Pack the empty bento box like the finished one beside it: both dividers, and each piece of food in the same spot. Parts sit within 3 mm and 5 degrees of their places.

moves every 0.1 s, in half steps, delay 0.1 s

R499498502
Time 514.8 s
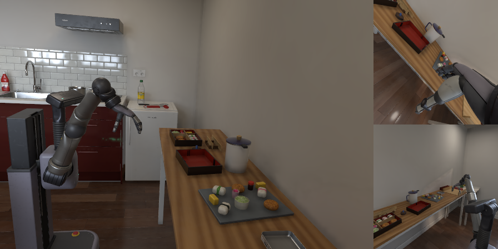C514 R444574507500600500599500516081t513490603i518589604m503590605r489590602e381582532

Rm500499500
Ri498500500m500484499r500491501
Ri496500500m500463488r500464495
Ri496500500m501453468r502446473
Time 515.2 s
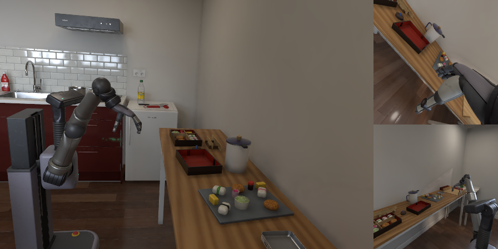C514 R444574507500600500599500516078t513490603i516589604m503572603r489577603e381583532

Ri497500500m502464463r502457456
Rm501484473r502480460
Rm501496488
Rm500499494
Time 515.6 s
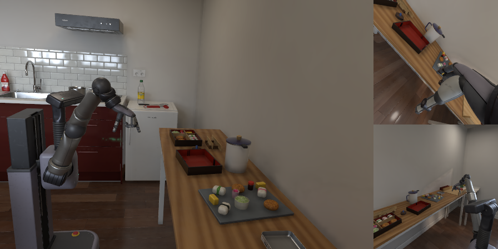C514 R444574507500600500599500516061t513489603i513589604m505537567r491534558e381583532

Rm500500496r500500498
Rm500500497r500500499
R499492502e499492502
R499484502e499484502
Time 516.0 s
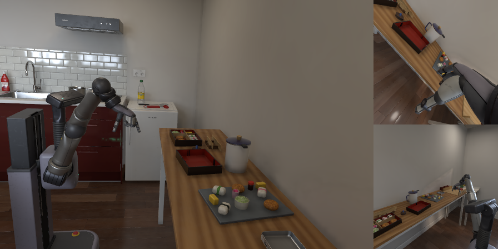C514 R444573507500600500599500516061t513489603i513589604m505537563r491534556e381582532

R499474502e499474502
R498466503e499468502
R499458502e500460500
R501450503e501454498
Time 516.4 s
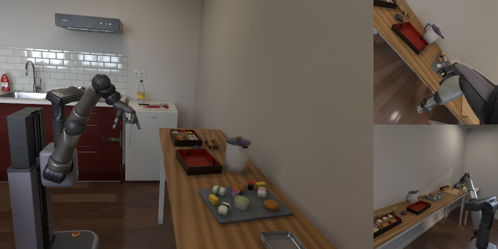C514 R444568507500600500599500516061t513489603i513589604m505537562r491534556e381577532

R501442503e503452490
R499436502e508456477
R499436502e508456477
R499440502e506454485
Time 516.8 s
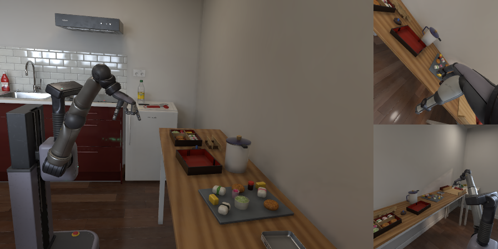C514 R444558507500600500599500516061t513489603i513589604m505537562r491534556e382569529

R499444502e502450497
R498444503e504450493
R499446502e501448498
R499446502e501448498
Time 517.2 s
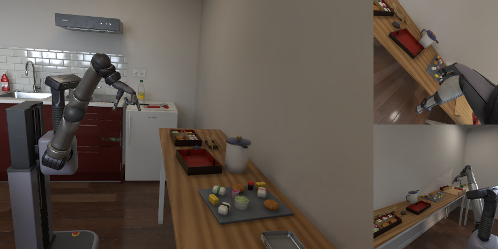C514 R444549507500600500599500516061t513489603i513589604m505537562r491534556e382561528

R499446502e501448498
R499446502e500448500
R501446503e500450496
R501446503e500448500
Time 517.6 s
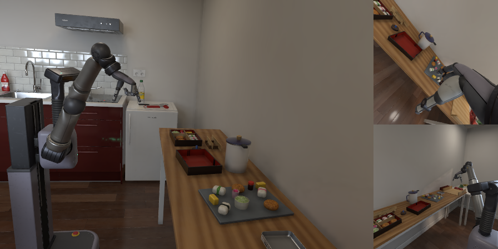C514 R444540507500600500599500516061t513489603i513589604m505537562r491534556e382552528

R499446502e497444505
R499444502e499444502
R499442502e500446496
R499444502e500446500
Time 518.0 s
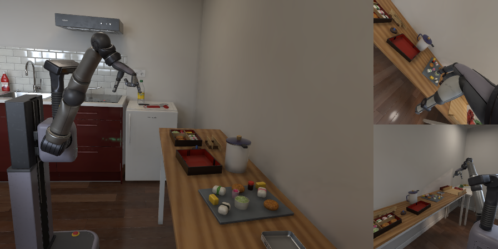C514 R444530507500600500599500516061t513489603i513589604m505537562r491534556e382542528

R499446502e497444505
R498444503e499446502
R498444503e499446502
R499444502e503448495
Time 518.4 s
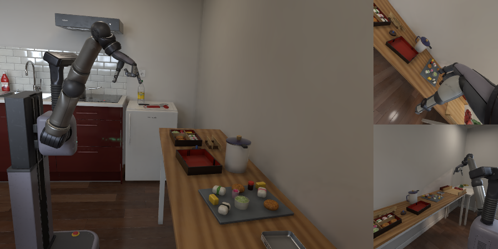C514 R444521507500600500599500516061t513489603i513589604m505537562r491534556e382533528

R499448502e499446502
R501448503e498446503
R498446503e498446503
R498444503e502448497
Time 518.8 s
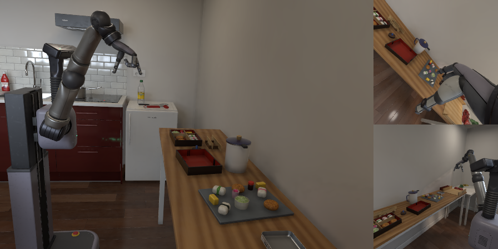C514 R444512507500600500599500516061t513489603i513589604m505537562r491534556e382524529

R498444503e502450492
R499448502e499448502
R499446502e502450497
R499446502e500448500
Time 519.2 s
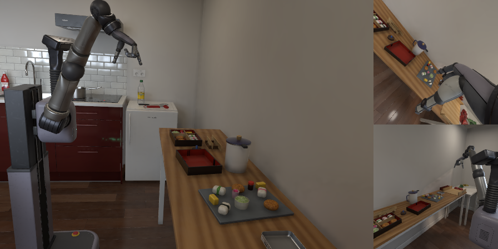C514 R444503507500600500599500516061t513489603i513589604m505537562r491534556e382515528

R498444503e502448497
R501446503e499446502
R498446503e499446502
R500448504e497446505
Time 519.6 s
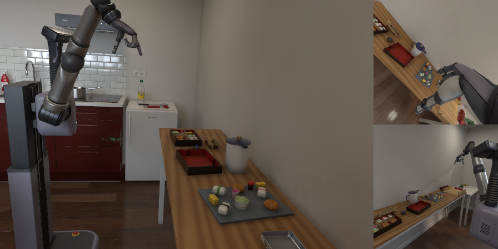C514 R444494507500600500599500516061t513489603i513589604m505537562r491534556e382506528

R498448503e497446505
R499448502e498446503
R499450502e496442511
R499456502e491436525
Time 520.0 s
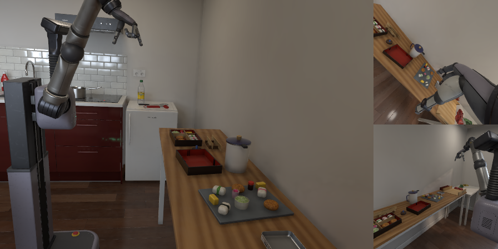C514 R444485507500600500599500517061t513489603i513589604m505537562r491534556e382497529

R498464503e492446523
R498472503e494462515
R498482503e499482502
hold
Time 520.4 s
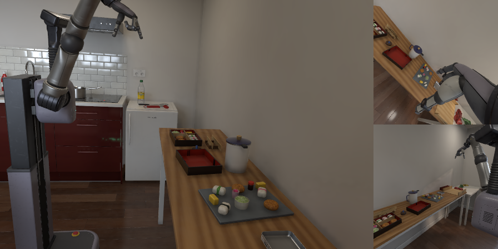C514 R444480507500600500599500516061t513489603i513589604m505537562r491534556e381489532

hold
hold
hold
R508510502500496500500t500505501i500495501
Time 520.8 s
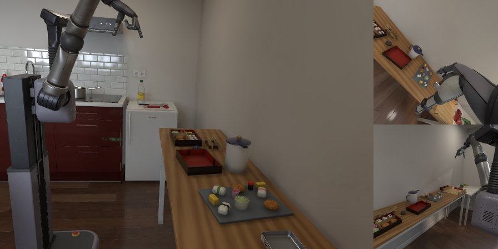C514 R444480507500600500599500516061t513489603i513589604m505537562r491534556e381489532

R516524500500494500500t500512501i500489501
R524548498500492500500t500512501i500487501
R525568496500492500500t500513500i500487500
R525592496498490499500t500512500i500487500
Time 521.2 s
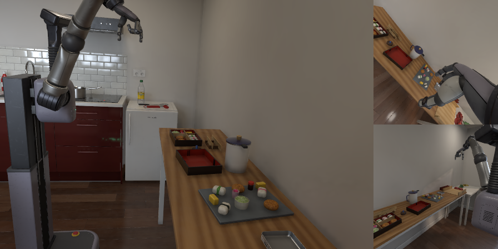C514 R448487506500600501598500521041t513502605i513575605m505537562r491534556e381488536

R525610496498490499500t500512500i500488500
R524624495498490499500
R524630495500490500500t500511499i500490499m500500499r500500499e501502535
R521634496500490500500t500499500i500497500m501500500e505504524
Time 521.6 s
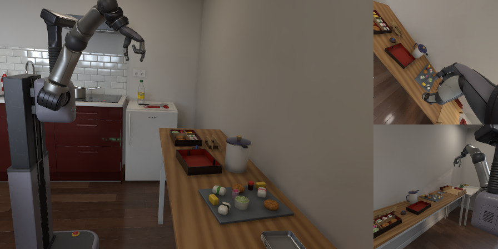C514 R452507505501600500596499527022t513515604i513562605m505537562r491534556e381488545

R521634496499492502500t500502500i500498500m500500501e510506515
R520634498499492502500t501509498i501491498m500500499
R519632499500492500500t502525493i503477492m500500497r500500498
R517634498500490500500t500503500i500498500m499500500r500500501
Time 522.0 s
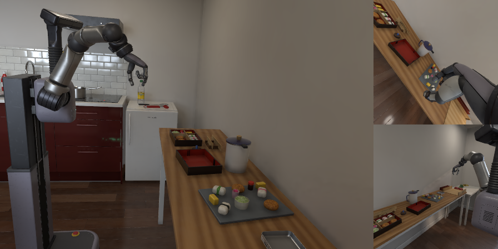C514 R456530504500600500595500532005t514525603i514550603m505537561r491534555e383489547

R515632497500490500500t499493502i498510503m500500501r500500501
R515634497500490500500e532516477
R514632499498490499500e531520470
R514632499498490499500e534524464
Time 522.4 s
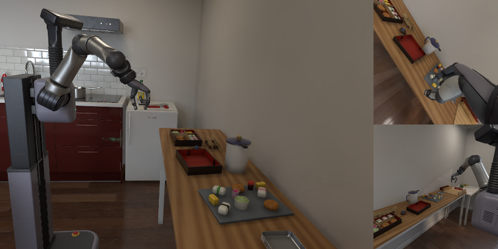C514 R459554503500600500593500537016t513519604i513559606m505537562r491534555e388492543

R513634498498490499500e539530460
R513634498500492500500e545536454
R513634498500492500500e547542451
R513634498500492500500e548548449
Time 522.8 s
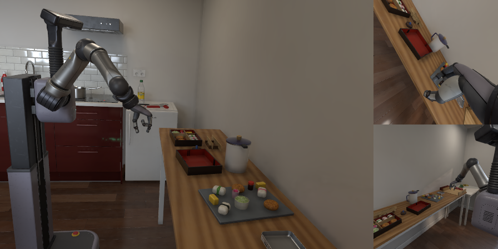C514 R461577503500600500591500542017t512518605i512560606m505537562r491534555e396498536

R513630498500490500500e546554448
R510620499500490500500
R507606500498490499500
R505584499498492499500
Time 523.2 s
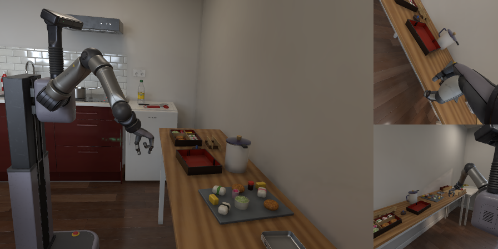C514 R464599502500600500588500548017t512518605i512560606m505537562r491534555e403507528

R504560500498492499500
R502534501
R499514502501496498500
hold
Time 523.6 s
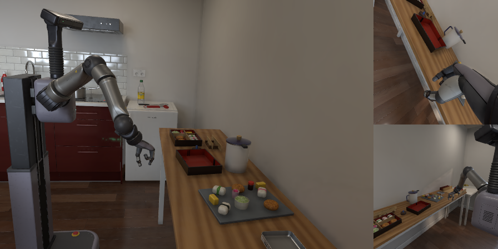C514 R464607502500600499586500551017t512518605i512560606m505537562r491534555e406512525

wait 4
R498496503
hold
hold
hold
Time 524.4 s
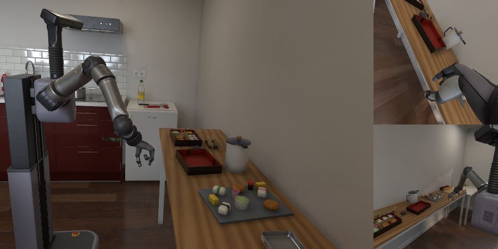C514 R464607502500600500586500551017t512518605i512560606m505537562r491534555e406512525

hold
B500497502
B500492506
B499486510
B499480514
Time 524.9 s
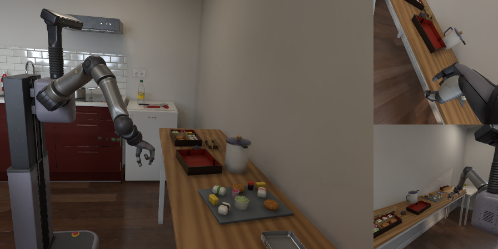C514 R465607502500600500585500552017t512518605i512560606m505537562r491534555e407512523

B499473519
B500467523
B500462527
B499457530
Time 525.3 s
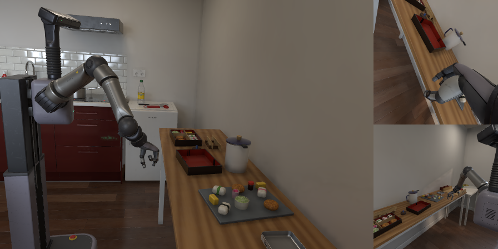C514 R471607498500600500582500557017t512518605i512560606m505537562r491534555e413512515

B499452534
R497498501 B499448537
B500444540
B500439543
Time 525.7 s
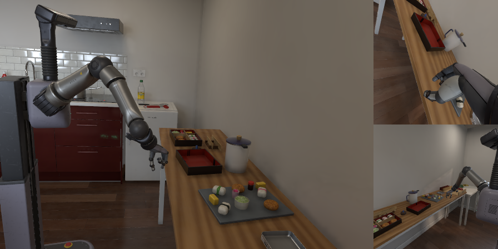C514 R482607493500600500576500565017t512518605i512560606m505537562r491534555e422512504

B500435546
B500432548
B500430550
B501427552
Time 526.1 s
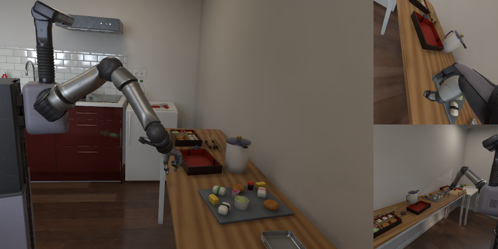C514 R497607488500600500567500574017t512518605i512560606m505537562r491534555e437512490

B501425553
B501423554
B500423555
B500422555
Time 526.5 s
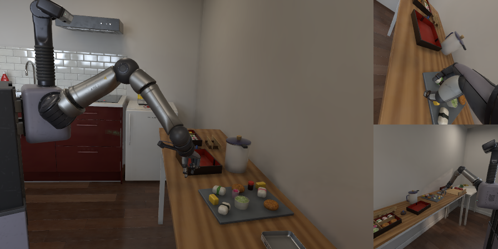C514 R515607485500600500555500584017t512518605i512560606m505537562r491534555e456512478

B500422555
B501423555
B501424554
B501425553
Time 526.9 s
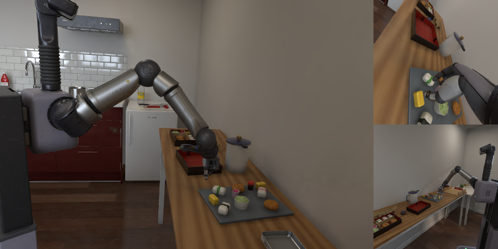C514 R534607484500600500541500591017t512518605i512560606m505537562r491534555e477512468

B500427552
B500430550
B500432548
B500435546
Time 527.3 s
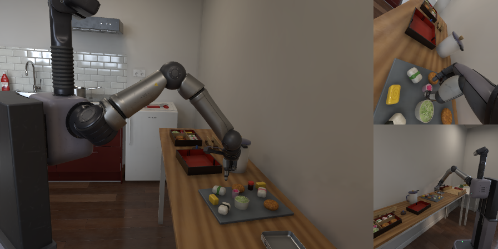C514 R552607486500600500527500596017t512518605i512560606m505537562r491534555e497512462

B500439543
B500443540
B500448537
B500452534
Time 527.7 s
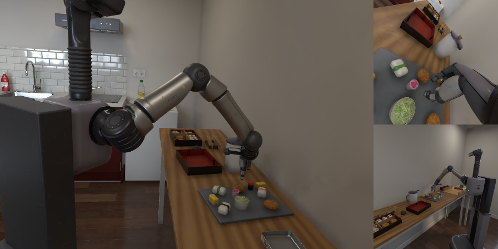C514 R566607490500600500515500599017t512518605i512560606m505537562r491534555e514512460

B499457531
B499462527
B499468523
B500474518
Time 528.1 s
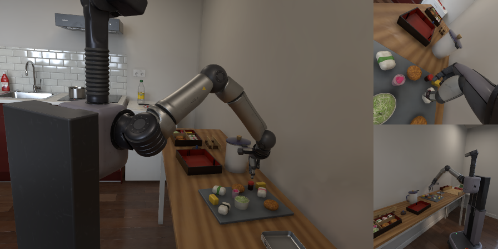C514 R576607494500600500506500600017t512518605i512560606m505537562r491534555e525512459

B500480514
B499486510
B499492506
hold
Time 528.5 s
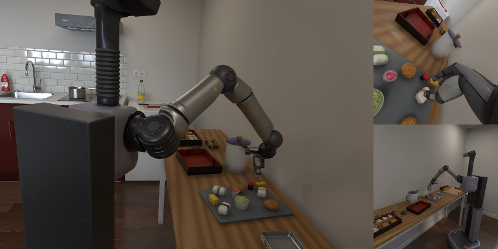C514 R580607496500600500502500600017t512518605i512560606m505537562r491534555e530512459

hold
hold
hold
hold
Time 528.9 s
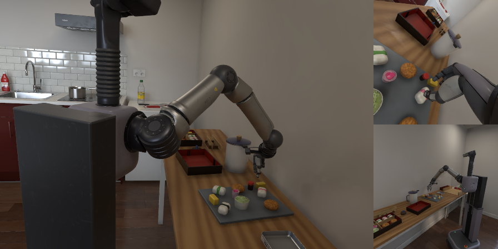C514 R580607496500600500502500600017t512518605i512560606m505537562r491534555e530512459

hold
hold
hold
R504494509500492500500
R513492521500482500500
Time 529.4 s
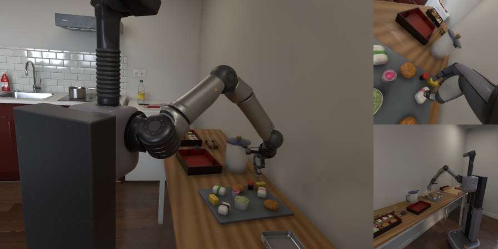C514 R580607496500600500502500600017t512518605i512560606m505537562r491534555e530513459

R526492540500476500500
R535496555500474500500
R545510570500474500500
R550526577500474500500
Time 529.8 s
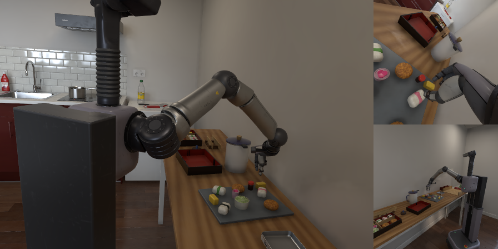C514 R585606503500600500489500599017t512518605i512560606m505537562r491534555e534521463

R544546569500474500500
R534558554501474498500
R519558532501474498500
R510548515501476498500
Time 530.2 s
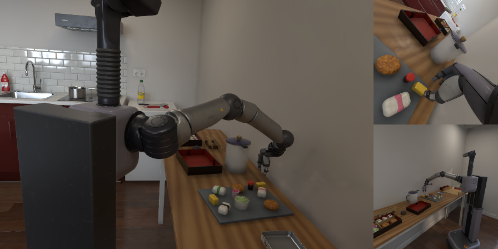C514 R592614515499600499473500596017t512518605i512560606m505537562r491534555e540543465

R503528506501482498500
hold
hold
hold
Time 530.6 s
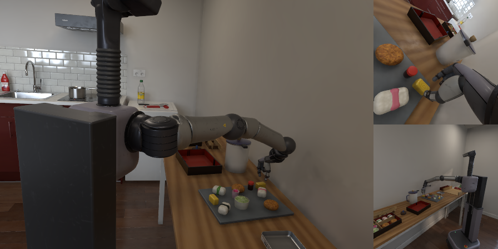C514 R593619516500600500464500593017t512518605i512560606m505537562r491534555e542552463

hold
R494508499
R491522499
R491532499502502501500
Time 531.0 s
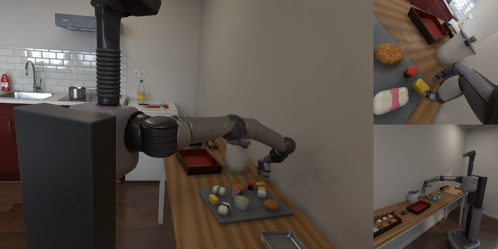C514 R593620516500600500464500593017t512518605i512560606m505537562r491534555e542553463

R494532499
R497526498
R496520500
R497512501
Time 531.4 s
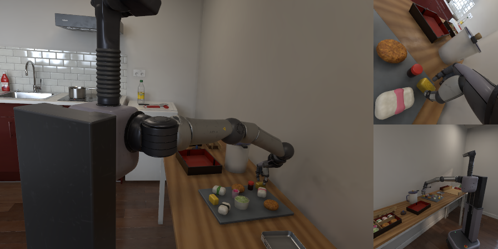C514 R592626516500600500465499594017t512518605i512560606m505537562r491534555e542557463

R497508501
hold
hold
hold
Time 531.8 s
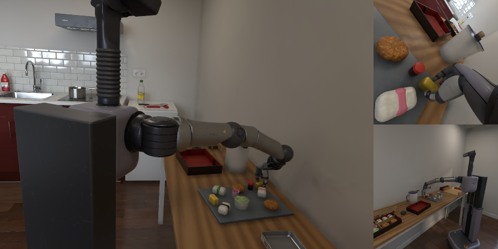C514 R592627516500600500465499594017t512518605i512560606m505537562r491534555e542559462

Rt500505500i500494500
Rt500506500i500493500
Rt500506500i500493500
Rt500501500
Rt500504499i501494498m500500499r500500499
